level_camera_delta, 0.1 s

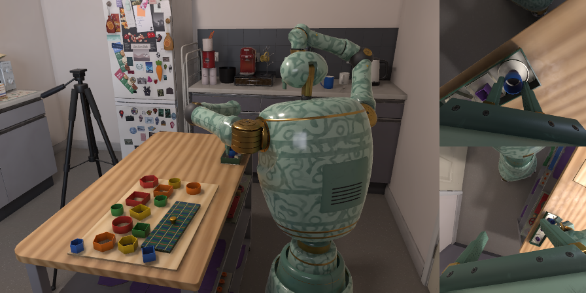R 332 302 1511, 0 100 -1, -93 0 -37, 110. L 49 639 1593, 0 100 0, -85 0 -53, 36. Base. Camera 695, -1 36 93, 100 2 0

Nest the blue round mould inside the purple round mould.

R500500500 L500517500500500500494 B500500500
